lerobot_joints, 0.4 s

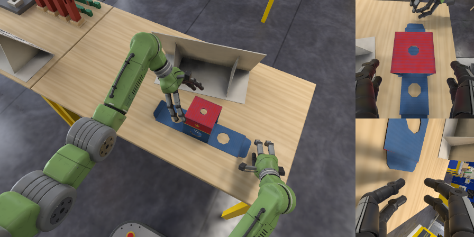R joints 15 -12 45 71 46 -69 -22, 651 -246 51, 76 21 -62, 56 26 78, 34, tips 19 -25 147, 18 25 147, -18 25 147, -18 -24 147. L joints 1 38 33 37 87 -132 58, 657 60 157, 0 -60 -80, -100 0 0, 126, tips 18 74 147, 18 -74 147, -18 -74 146, -18 74 146. Torso joints 652. Base. Camera 254 -95 851, 42 20 -89, 45 -89 1
{"right_j1.pos": 14.9, "right_j2.pos": -12.4, "right_j3.pos": 45.0, "right_j4.pos": 70.7, "right_j5.pos": 46.4, "right_j6.pos": -68.6, "right_j7.pos": -22.0, "right_grip.pos": 27, "right_thumb_x.pos": 18.7, "right_thumb_y.pos": -24.6, "right_thumb_z.pos": 146.6, "right_index_x.pos": 18.4, "right_index_y.pos": 25.4, "right_index_z.pos": 146.8, "right_middle_x.pos": -18.4, "right_middle_y.pos": 25.3, "right_middle_z.pos": 146.5, "right_ring_x.pos": -18.4, "right_ring_y.pos": -24.5, "right_ring_z.pos": 146.7, "left_j1.pos": 1.3, "left_j2.pos": 37.7, "left_j3.pos": 32.5, "left_j4.pos": 37.3, "left_j5.pos": 87.0, "left_j6.pos": -132.2, "left_j7.pos": 58.0, "left_grip.pos": 100, "left_thumb_x.pos": 18.4, "left_thumb_y.pos": 74.2, "left_thumb_z.pos": 146.5, "left_index_x.pos": 18.4, "left_index_y.pos": -73.8, "left_index_z.pos": 146.7, "left_middle_x.pos": -18.4, "left_middle_y.pos": -74.0, "left_middle_z.pos": 146.4, "left_ring_x.pos": -18.4, "left_ring_y.pos": 73.8, "left_ring_z.pos": 146.4, "t1.pos": 651.8, "forward.pos": 0.0, "left.pos": 0.0, "turn_left.pos": 0.0}

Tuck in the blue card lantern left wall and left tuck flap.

{"right_j1.pos": 14.9, "right_j2.pos": -12.3, "right_j3.pos": 45.0, "right_j4.pos": 70.6, "right_j5.pos": 46.5, "right_j6.pos": -68.6, "right_j7.pos": -21.9, "right_grip.pos": 27, "right_thumb_x.pos": 18.7, "right_thumb_y.pos": -24.8, "right_thumb_z.pos": 146.7, "right_index_x.pos": 18.4, "right_index_y.pos": 25.6, "right_index_z.pos": 147.1, "right_middle_x.pos": -18.4, "right_middle_y.pos": 25.2, "right_middle_z.pos": 146.6, "right_ring_x.pos": -18.4, "right_ring_y.pos": -24.0, "right_ring_z.pos": 146.0, "left_j1.pos": 0.2, "left_j2.pos": 37.1, "left_j3.pos": 30.7, "left_j4.pos": 38.5, "left_j5.pos": 84.5, "left_j6.pos": -128.9, "left_j7.pos": 56.4, "left_grip.pos": 99, "left_thumb_x.pos": 18.4, "left_thumb_y.pos": 68.2, "left_thumb_z.pos": 146.5, "left_index_x.pos": 18.4, "left_index_y.pos": -68.8, "left_index_z.pos": 146.7, "left_middle_x.pos": -18.4, "left_middle_y.pos": -68.0, "left_middle_z.pos": 146.3, "left_ring_x.pos": -18.4, "left_ring_y.pos": 67.8, "left_ring_z.pos": 146.4, "t1.pos": 651.7, "forward.pos": -0.1, "left.pos": 0.1, "turn_left.pos": 0.0}
